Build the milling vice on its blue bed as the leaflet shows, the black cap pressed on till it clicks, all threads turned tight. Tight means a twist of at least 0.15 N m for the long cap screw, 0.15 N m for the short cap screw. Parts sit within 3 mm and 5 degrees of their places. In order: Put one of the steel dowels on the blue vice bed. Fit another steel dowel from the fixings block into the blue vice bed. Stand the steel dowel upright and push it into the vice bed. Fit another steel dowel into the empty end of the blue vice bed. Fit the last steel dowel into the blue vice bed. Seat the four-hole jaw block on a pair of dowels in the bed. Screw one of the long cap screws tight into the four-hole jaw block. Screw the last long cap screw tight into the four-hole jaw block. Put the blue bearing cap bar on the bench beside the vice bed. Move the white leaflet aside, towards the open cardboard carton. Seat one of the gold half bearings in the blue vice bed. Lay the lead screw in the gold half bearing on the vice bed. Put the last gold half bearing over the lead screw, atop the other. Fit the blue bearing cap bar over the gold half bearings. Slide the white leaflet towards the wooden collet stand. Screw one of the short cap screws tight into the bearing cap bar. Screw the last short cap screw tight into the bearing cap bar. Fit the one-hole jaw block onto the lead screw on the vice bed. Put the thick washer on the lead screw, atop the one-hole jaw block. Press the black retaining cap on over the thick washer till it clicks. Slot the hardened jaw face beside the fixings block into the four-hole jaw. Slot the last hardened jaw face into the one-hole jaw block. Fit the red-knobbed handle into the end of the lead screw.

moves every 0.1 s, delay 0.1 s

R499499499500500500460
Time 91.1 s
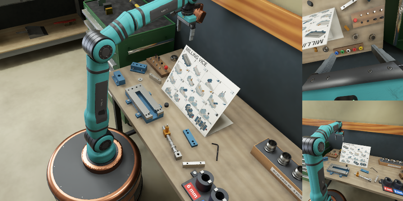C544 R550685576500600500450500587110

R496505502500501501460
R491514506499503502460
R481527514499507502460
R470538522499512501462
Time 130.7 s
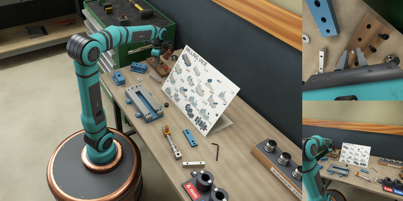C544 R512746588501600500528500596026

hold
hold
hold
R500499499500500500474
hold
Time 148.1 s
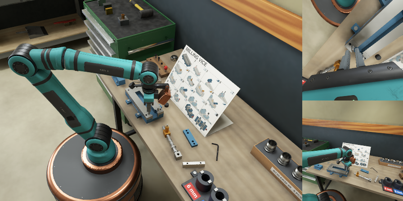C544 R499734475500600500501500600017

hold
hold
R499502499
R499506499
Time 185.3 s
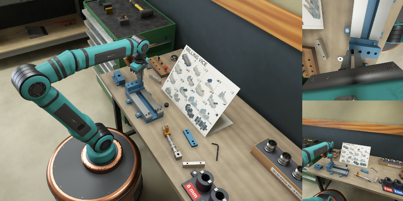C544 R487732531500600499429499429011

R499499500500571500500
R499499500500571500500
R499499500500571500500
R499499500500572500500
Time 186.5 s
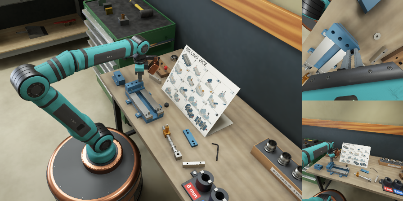C544 R487732531500600501511499599011

R500499500500572500500
R500499500500572500500
R500499500500571500500
R500499500500571500500
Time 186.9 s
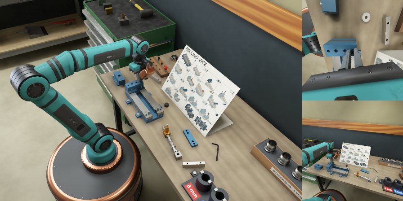C544 R487732531501600501581499559011

R500499500500571500500
R500499500500570500500
R500499500500553500500
R500499500500531500500
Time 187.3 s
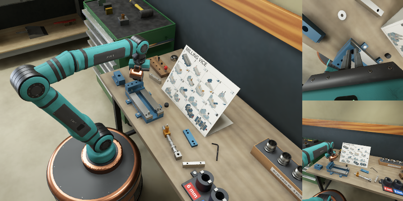C544 R487732531501600500598499483011

hold
hold
hold
hold
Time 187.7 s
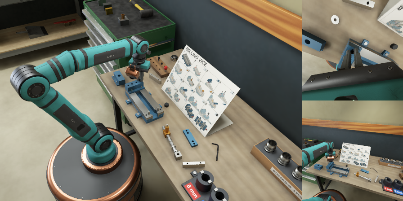C544 R487732531501600500594499465011

R500499500500496500510
R500499500500489500508
R499499500500471500500
R499499500500451500500
R499499500500437500500
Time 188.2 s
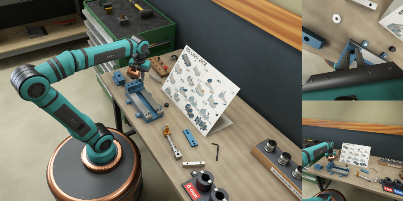C544 R487732531501600500597499477019

R499499500500431500500
R499499500500429500500
R499499500500429500500
R499499499500428500500
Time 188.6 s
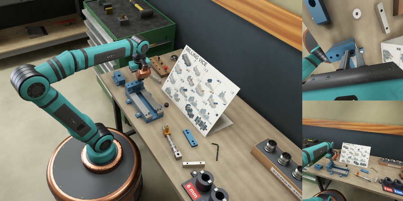C544 R487732531500600501587499549019

R499499499500429499500
R499499499500429499500
R499500500500429500500
R500500500500428500500
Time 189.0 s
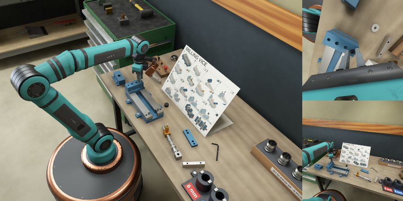C544 R486732531500600501523499597019

R500500500500428500500
R499499499501428500500
R499499499500429500500
R499499499500429500500
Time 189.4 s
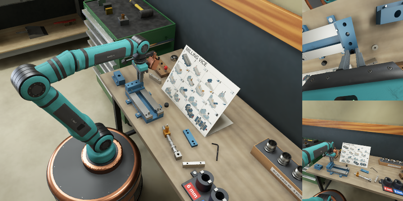C544 R487732531500600500444499583019

R500499500500429500500
R499499500500429501500
R499499500500429501500
R499499499500428500500
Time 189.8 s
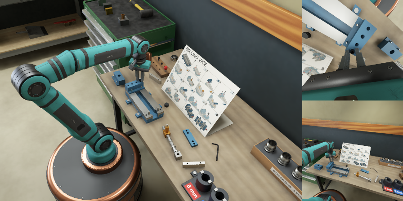C544 R487732531499600500401499516019

R500499499500428500500
R500499499500428500500
R500499500500429500500
R500499500500429500500
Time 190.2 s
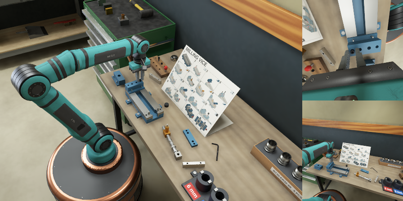C544 R486732531500600499421499438019

R499499500500429500500
R499500499500430500500
R499500499500447500500
R500499500500469500500
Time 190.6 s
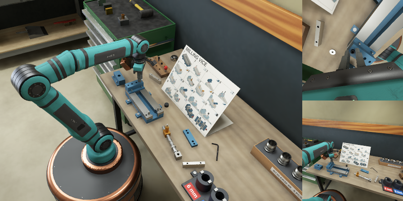C544 R486732531500600500501500400019

R500499500
hold
hold
hold
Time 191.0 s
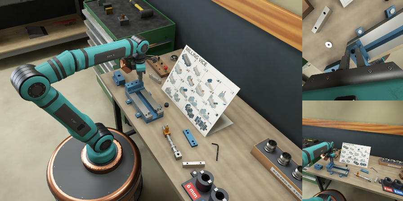C544 R487732531501600500519499402019

R499499500500504500482
R499499500500510500500
R499499500500529500500
R499499500500549500500
R499499500500563500500
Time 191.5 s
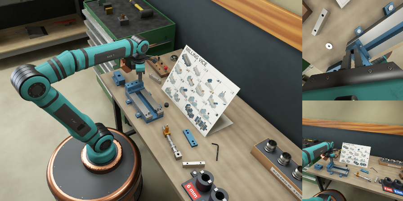C544 R487732531500600499507499400011

R499499500500569500500
R499499500500571500500
R499499500500571500500
R499499500500571500500
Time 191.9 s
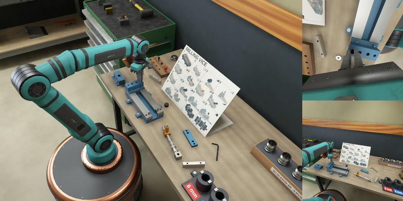C544 R487732531500600499437499422011

R499499500500571500500
R499499500500572500500
R499499500500572500500
R499499500500572500500
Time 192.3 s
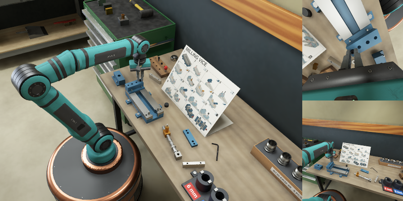C544 R487732531499600500400499493011

R499499500500571500500
R499499500500571500500
R499499500500571500500
R499499500500571500500
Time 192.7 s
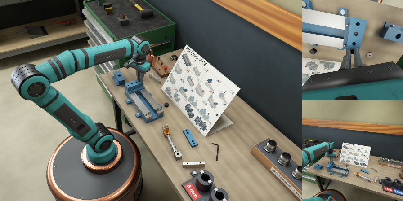C544 R487732531499600500427499569011

R499499500500571500500
R499499500500572500500
R499499500500572500500
R500499500500572500500
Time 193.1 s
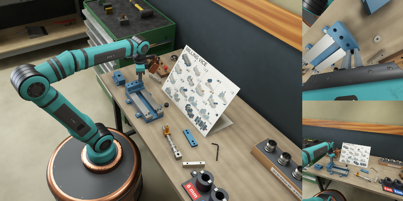C544 R487732531500600501501499600011

R500499500500571500500
R500499500500571500500
R500499500500571500500
R500499500500571500500
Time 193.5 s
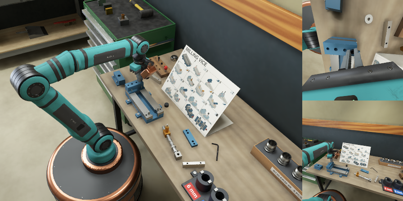C544 R487732531500600501574499567011

R500499500500571500500
R500499500500570500500
R500499500500553500500
R500499500500531500500
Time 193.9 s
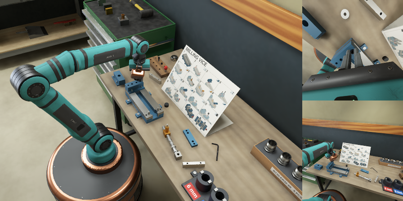C544 R487732531501600500600499492011

hold
hold
hold
hold
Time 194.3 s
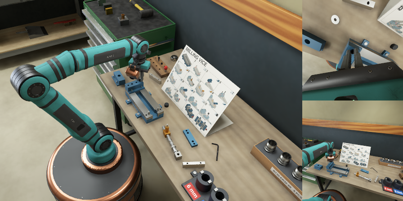C544 R487732531501600500594499466011

R500499500500496500510
R500499500500490500508
R499499500500471500500
R499499500500451500500
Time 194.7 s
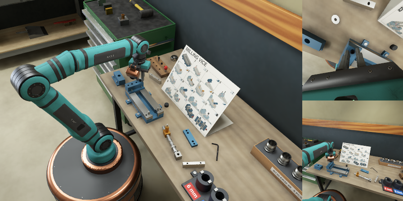C544 R487732531501600500595499469019

R499499500500437500500
R499500500500431500500
R499500500500429499500
R499500500500428499500
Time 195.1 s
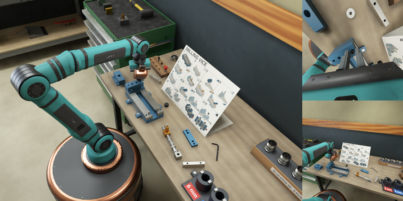C544 R487732531500600501595499530019

R499499499500428500500
R499499499500429500500
R500499500500429500500
R499499500500429500500
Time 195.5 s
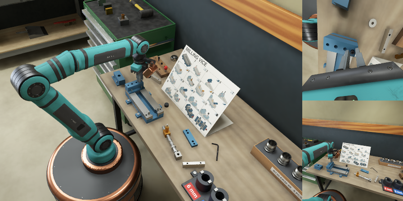C544 R487732531500600501542499591019

R499499500500429500500
R499499499500429500500
R499499499501428500500
R500499499501428500500
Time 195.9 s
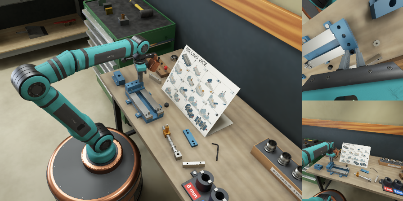C544 R486732531500600500463500593019

R499499500500428500500
R500499500500429500500
R499499500500429500500
R500499499500429500500
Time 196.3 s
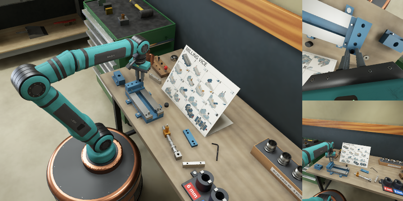C544 R486732531499600500406499535019

R499500499500429500500
R499500499500429500500
R499500500500429500500
R500499500500428500500
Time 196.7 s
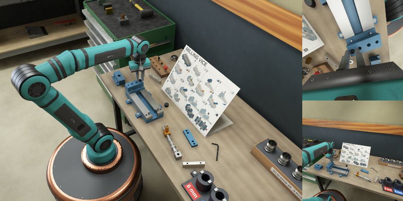C544 R486732531500600500410500456019

R500499500500428500500
R500499499500428500500
R500499499499430500500
R500499499499447500500
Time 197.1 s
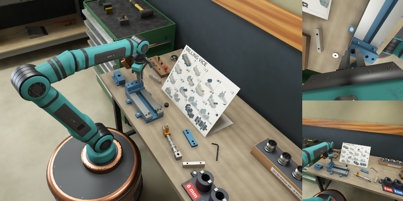C544 R487732531500600500472500404019

hold
R499499500500488500500
hold
hold
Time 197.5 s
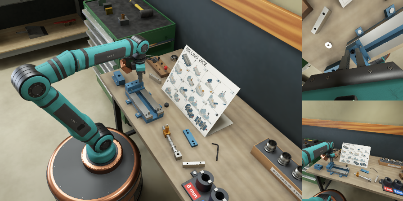C544 R487732531501600499518499402019

hold
R500499500500504500482
R500499500500510500500
R500499500500529500500
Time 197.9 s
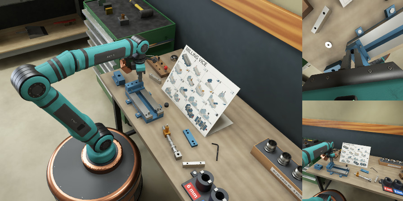C544 R487732531501600499517499401011

R500499500500549500500
R499499500500563500500
R499500500500569500500
R499500500500571500500
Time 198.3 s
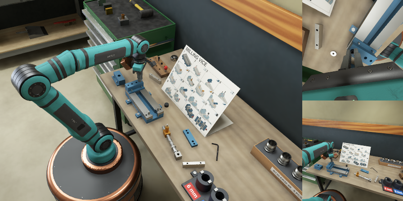C544 R487732531500600499464499407011

R499500500500571500500
R499500500500571500500
R499500500500571500500
R499500500500571500500
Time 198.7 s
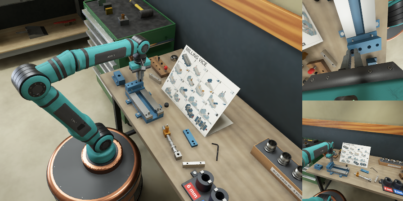C544 R487732531499600499407499463011

R499499500500571500500
R499499500500571500500
R499499500500571500500
R499499500500571500500
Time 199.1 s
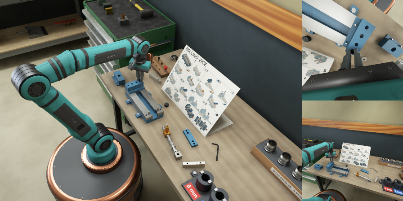C544 R487732531499600500409499542011

R499499500500571500500
R499499500500571500500
R499500500500571500500
R499500500500571500500
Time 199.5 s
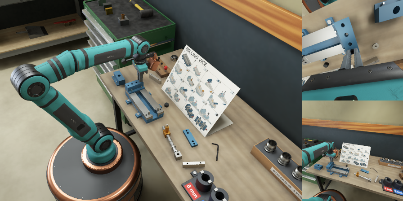C544 R487732531499600501469499595011

R499500500500571500500
R499500500500566500500
R499499500500546500500
R499499500500524500500
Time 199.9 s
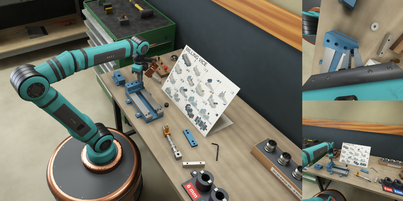C544 R487732531500600501546499589011

hold
R499499500500502500500
hold
hold
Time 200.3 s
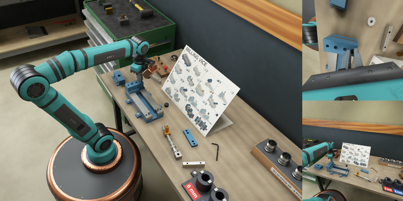C544 R487732531501600501557499582011

R499499500500514500500
R499499500500536500500
R499499500500557500500
R500499500500567500500
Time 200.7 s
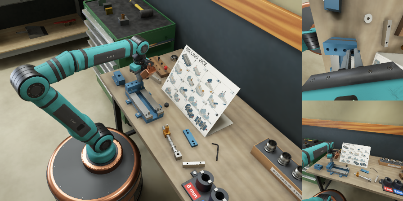C544 R487732531501600501574499567011

R500499500500561500500
R500499499500540500500
R500499499500520500500
hold
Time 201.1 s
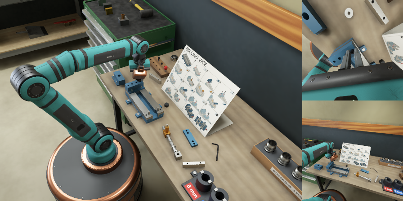C544 R487732531501600500599499511012

hold
hold
R499499500500500500511
hold
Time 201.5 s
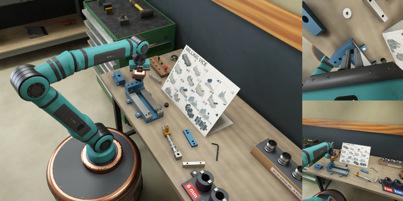C544 R487732531501600500600499510012

hold
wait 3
R501492503500497500500
R503485509500492500500
R509482524500481500500
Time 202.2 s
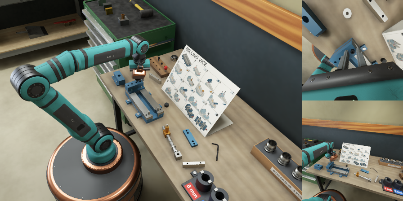C544 R487732531501600500599499510023

R515485540500470500500
R522489556500458500500
R526493566500450500500
R528496571500444500500
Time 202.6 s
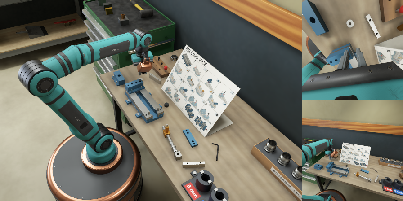C544 R491727542501600500592499539023

R529498573500441500505
R529499574500439500500
R528501574501439500500
R528503573501440500500
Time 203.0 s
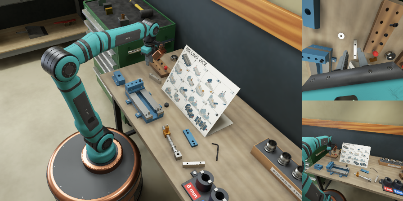C544 R501726566500600500549500587028

R528505572501441500500
R527510567501446500500
R524515559501453500500
R517520542501466500500
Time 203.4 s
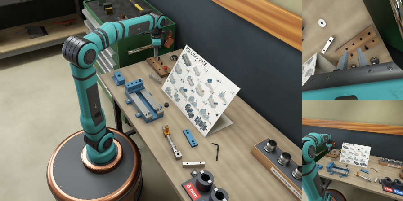C544 R511727590500600500483500599028

R509521524501479500500
R504515510501489500500
hold
hold
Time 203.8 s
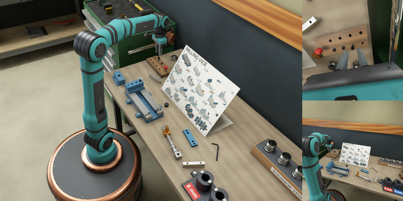C544 R515734602500600500453500588028

hold
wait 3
R500498498
hold
hold
